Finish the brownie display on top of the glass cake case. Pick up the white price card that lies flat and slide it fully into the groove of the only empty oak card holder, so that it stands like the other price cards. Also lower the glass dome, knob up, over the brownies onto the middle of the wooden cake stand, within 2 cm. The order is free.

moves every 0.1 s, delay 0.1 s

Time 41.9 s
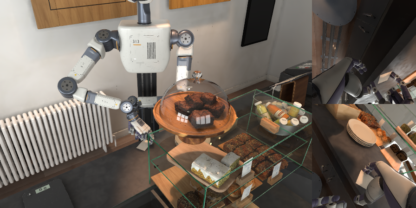C531 R479730535495600503586505450078t515500625i524593625m506593625r490540566l479539559e382652547 L469733553507500400500400500044t515483624i524423625m507423625r490460566l479461559e536688578

R498503502501499501500 Lt500495500i500505500m500505500
R492503503501493501500e497489494 Lm500510500
R485503505501486501500m500499501 Li500505500m500504500
R480503505501482501500 Lt500497500i500505500m500505500
R479503505501482502500 Lt500497500i500505500
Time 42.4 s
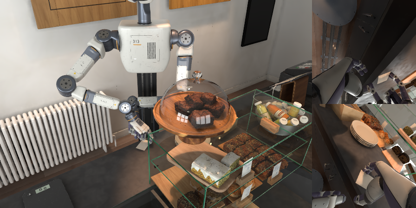C531 R478730535495600502589506455078t515500625i524593625m506593625r490540566l479539559e381648545 L469733553507500400500400500035t515479624i524428625m507430625r490460566l479461559e536688578

R479503504501482502500 Lt500497500
R480504503501481501500 Lt500497500
R480504501501482501500 Lt500497500i499502500m500502500
R480501500501484502500m501497500 Lt501485497i499508498m499508498r500500498l500500498
R485491499501490502500 Lt500495499i499503499m500502499r499500500l500499500
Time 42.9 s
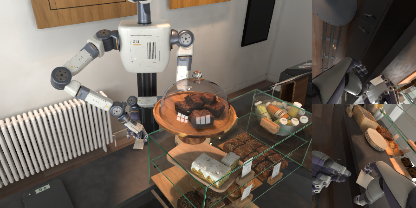C531 R468730537495600500599505488079t515500625i524593625m506594626r490540566l479539559e378634539 L469733553507500400500400500026t515475624i524433625m507433625r490460566l479461559e536688578

R491479499501498502500 L499500498500499500500t500501500i500498500m500498500r500500501l500500501
R490469497500506501500m500501500 L493501492500495500500t499507502e490501507
R483467495500512501500 L488502485500491500500m500497501e482503514
R478467493500515500500e469482522 L489502483500492500500e485503515
R476467492500516500500 L495501483500495500500e494503511
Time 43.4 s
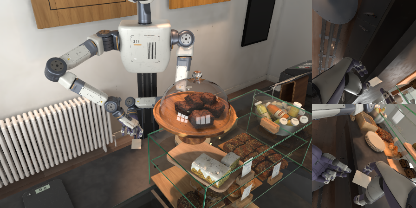C531 R461719535493600500599507489078t515500625i524593625m507592626r490540566l479539559e373622539 L467734550513500401500400500024t515473624i523434625m506433625r490460566l479461560e532688581

R477467491500516500500 L501501484e501502506
R480470492501514500500 L504500485e504501502
R488481495501509500500 L504500486e505500501
L502500487e504500501
R499500500 L501500491e502501501
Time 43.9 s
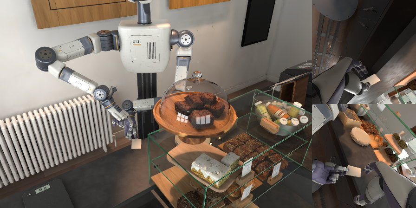C531 R450704532494600502593507465078t515500625i524593625m507593626r490540566l479539559e360614551 L466734542518500402500400500025t515473625i523433625m506433625r490460566l479461560e532689584

hold
hold
hold
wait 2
L500501499
hold
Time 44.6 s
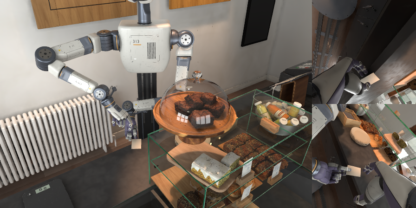C531 R450704532494600503593507464078t515500625i524593625m507593626r490540566l479539559e360614551 L467734539518500402500400500025t515473625i523433625m506433625r490460566l479461560e532689584

L500501499
hold
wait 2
R488496495498507499500 L498499499500498500500t500493499i500504500m500504500
R475491490497515498500 L497499498500496500500t500493499e493501507
R468489488496519497500 Lt500494500m500504500
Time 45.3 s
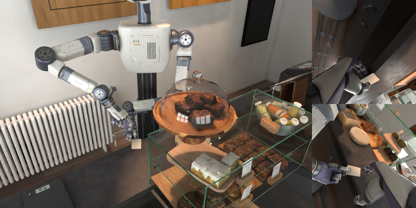C531 R449704531494600502592506462078t515500625i524593625m507593626r490540566l479539559e358614553 L467734539519500402500400500023t515472624i523434625m506433625r490460566l479461560e532689584

R468489489496519496500 Lt500497500i500504500m500504500
R469489489496518496500 Lt500498500i500504500m500504500
R470489487496518497500 Lt500497500i500504500m500504500
R470489487496519497500 Lt500497500i500504500m500505500
R470490488496519497500 L500500500t500497500i500504500m500505500
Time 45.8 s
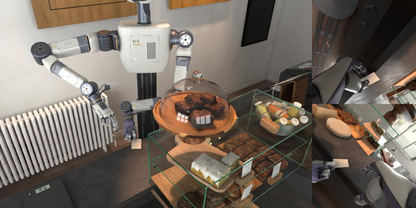C531 R433698524500600496575497434078t515500625i524593625m507593626r490540566l479539559e347614573 L466734539521500402500400500010t515465624i524440625m506440625r490460566l479461560e530690586

R469490489496518497500 Lt500496500i500504500m500505500
R469489488496518497500 L499499501t500496500i500504500m500505500
R469489488496518496500 L500492500500500501500t500496500i500505500m500505500e502501505
R470489487496519496500 L501483498498500502500t500496500i500505500
R470490488496519497500 L502473496494499504500t500498499i500501499m500501499
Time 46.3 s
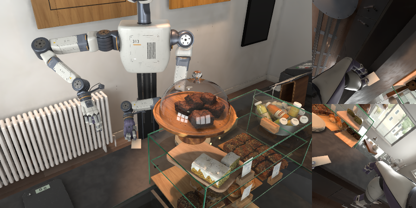C531 R419693519503599489552489415078t515500625i524593625m507593626r490540566l479539559e343612589 L466734539521500402500400500000t515461624i524446625m506447625r490460566l479461560e530690587

R472490489497517497500 L501465493489499507500t501493497i499501498m500502498r500500498l500500498
R481494493498511498500 L501461491486499508500t501489495i499503498m499504497r500500497l501500497
L502463491486499508500t501489496
R500500499 L501476494491499505500t501491497r500500497l501499497
L500490498i499505498r500500497
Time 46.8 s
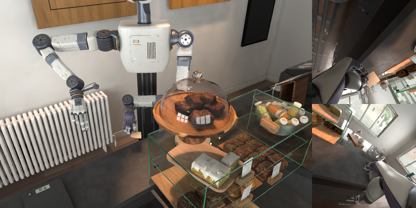C531 R406689514505598483527482405078t515500625i524593625m507593626r490540566l479539559e342610596 L467716536523486404511402517000t515459623i524447625m506448625r490460564l479461557e535689584

L500499500499500500500l500500498
Lm500505498r500500497l500500498
hold
L499494497498499504500t501492497i499503499m500504498r500500497l500499498
L497484492494498510500t500493498m500503498l500499498
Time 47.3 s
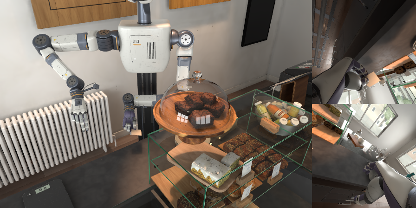C531 R406689513505598483527482405078t515500625i524593625m507593626r490540566l479539559e342610596 L467713535524483404513403521000t515459624i524447625m506448625r490460560l479460554e535689584

L496475488492497516500t500494498i499502499r500499498l500499498
L496471487491496518500t500495498m500502499
L496469487490496518500r499498499l500499499
L496468487490497517500
L496466487490497517500t500496499r499499500l500500501
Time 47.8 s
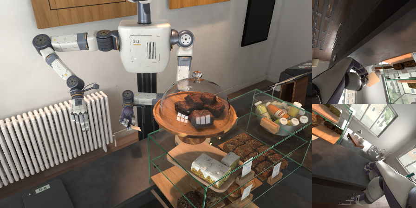C531 R406689513505598483527483405078t515500625i524593625m507593626r490540566l479539559e342610596 L466701530534478409535413534000t515460624i523447625m506448625r490459557l478459552e535688581

L497465487490497518500i500502500r500499501e497496489
L499462487490496518500e497496488
L500461487491496518500r500500501e497496488
L501459487491496518500
L503458488490496517500
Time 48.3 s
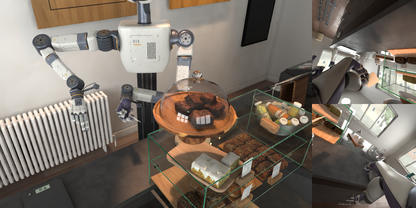C531 R407689513505598483527483405078t515500625i524593625m507593626r490540566l479539559e342611596 L465683523547476415557434550000t515460624i524447625m506448625r490458558l478459553e534687576

L505458489490496517500
L506456489490496517500
L508455489490496517500e495492484
L510455489491496517500e497486472
L513455489491496518500e498485472
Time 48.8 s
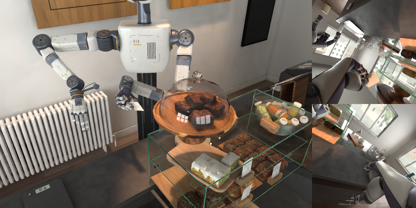C531 R406689513505598483527482405078t515500625i524593625m507593626r490540566l479539559e342610596 L468660518560479423569464563000t515460624i524447625m506448625r490458558l478459553e531684570

L515455490491495517500e498483471
L518455491491494517500e499480469
L520454492490494517500e500475464
L522456492491494517500e501476468
L524457492491494517500e503473468
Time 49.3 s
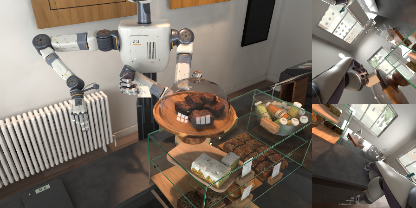C531 R406689513505598483527483405078t515500625i524593625m507593626r490540566l479539559e342610595 L477638513571487431569497572000t515460624i524447625m506448625r490458558l478459553e531674554

L526458493491494517500e505472469
L528459494491493517500e505475475
L530461494491493517500e504482484
L532462494491493517500e501491493
L533465495492493517500
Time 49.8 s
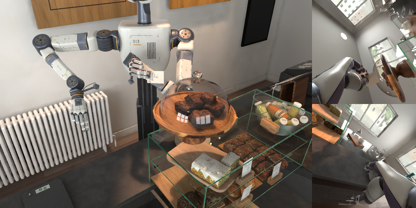C531 R406689513505598483527482405078t515500625i524593625m507593626r490540566l479539559e342610596 L491617510580501441557528577000t515460624i524447625m506448625r490458558l478459553e533662541

L535467495492492517500
L536469494491492517500e501493495
L538471493491491516500e502495496
L539474493492491516500e504493494
L539476493492491516500e504492493
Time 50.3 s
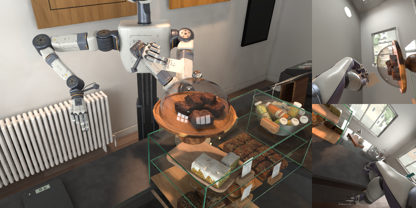C531 R406689513505598483527482405078t515500625i524593625m507593626r490540566l479539559e342610596 L509601507585518451534553578000t515460624i524447625m506448625r490458558l478459553e533659538

L540479492492491516500e502494496
L540481491493490516500
L541484489493490516500
L542486487493490516500e503495496
L542490485493490515500
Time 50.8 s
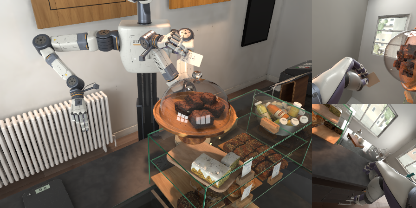C531 R406689513505598483527482405078t515500625i524593625m507593626r490540566l479539559e342610596 L530591504584538461503568573000t515460624i524447625m506448625r490458558l478459553e535655535

R500500500 L542493485493489515500
L543495483493489516500
L543497482494489516500t501496499i499503499l501500501
L542500481494489515500
L542503480494489515500e511493496
